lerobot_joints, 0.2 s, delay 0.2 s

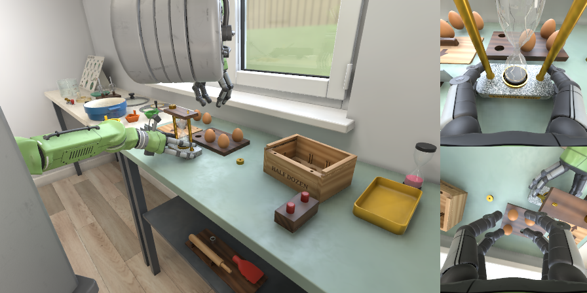R joints -13 -3 71 46 117 151 51, 523 -98 199, 0 -1 -100, 20 98 -1, 37, tips 18 -26 147, 18 26 146, -18 25 146, -18 -26 146. L joints -9 -14 5 89 60 -30 38, 533 39 30, 77 -47 -42, -52 -85 0, 102, tips 18 63 149, 18 -55 151, -18 -73 146, -18 79 143. Torso joints 824. Base. Camera -190 -322 390, 87 25 -43, 26 -96 -4
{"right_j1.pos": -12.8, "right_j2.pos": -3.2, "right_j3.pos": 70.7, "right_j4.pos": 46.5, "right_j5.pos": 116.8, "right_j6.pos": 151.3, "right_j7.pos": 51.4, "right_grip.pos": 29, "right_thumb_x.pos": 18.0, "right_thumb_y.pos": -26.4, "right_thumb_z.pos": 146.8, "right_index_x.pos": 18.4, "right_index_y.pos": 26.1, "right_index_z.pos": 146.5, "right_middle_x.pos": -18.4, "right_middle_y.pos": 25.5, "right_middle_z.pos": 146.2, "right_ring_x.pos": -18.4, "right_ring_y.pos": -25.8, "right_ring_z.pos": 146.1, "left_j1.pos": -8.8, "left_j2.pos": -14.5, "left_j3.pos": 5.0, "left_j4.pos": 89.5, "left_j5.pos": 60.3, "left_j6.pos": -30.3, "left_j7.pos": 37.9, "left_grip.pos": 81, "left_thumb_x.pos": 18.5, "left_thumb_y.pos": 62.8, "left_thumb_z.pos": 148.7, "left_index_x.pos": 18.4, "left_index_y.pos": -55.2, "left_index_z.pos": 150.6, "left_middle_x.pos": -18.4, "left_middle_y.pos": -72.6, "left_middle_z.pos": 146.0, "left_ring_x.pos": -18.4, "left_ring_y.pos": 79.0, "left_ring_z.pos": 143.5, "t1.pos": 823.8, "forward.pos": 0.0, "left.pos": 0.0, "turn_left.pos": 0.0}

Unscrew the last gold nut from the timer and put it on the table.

{"right_j1.pos": -22.8, "right_j2.pos": 15.5, "right_j3.pos": 50.2, "right_j4.pos": 48.1, "right_j5.pos": 117.7, "right_j6.pos": 150.1, "right_j7.pos": 107.1, "right_grip.pos": 29, "right_thumb_x.pos": 18.0, "right_thumb_y.pos": -26.0, "right_thumb_z.pos": 146.8, "right_index_x.pos": 18.4, "right_index_y.pos": 25.8, "right_index_z.pos": 146.9, "right_middle_x.pos": -18.4, "right_middle_y.pos": 25.3, "right_middle_z.pos": 146.0, "right_ring_x.pos": -18.4, "right_ring_y.pos": -25.3, "right_ring_z.pos": 146.1, "left_j1.pos": -8.7, "left_j2.pos": -15.0, "left_j3.pos": 6.0, "left_j4.pos": 88.9, "left_j5.pos": 60.9, "left_j6.pos": -30.4, "left_j7.pos": 37.5, "left_grip.pos": 69, "left_thumb_x.pos": 18.5, "left_thumb_y.pos": 61.9, "left_thumb_z.pos": 148.9, "left_index_x.pos": 18.4, "left_index_y.pos": -41.2, "left_index_z.pos": 151.6, "left_middle_x.pos": -18.4, "left_middle_y.pos": -49.6, "left_middle_z.pos": 151.0, "left_ring_x.pos": -18.4, "left_ring_y.pos": 50.0, "left_ring_z.pos": 151.5, "t1.pos": 824.3, "forward.pos": 0.0, "left.pos": 0.1, "turn_left.pos": 0.0}
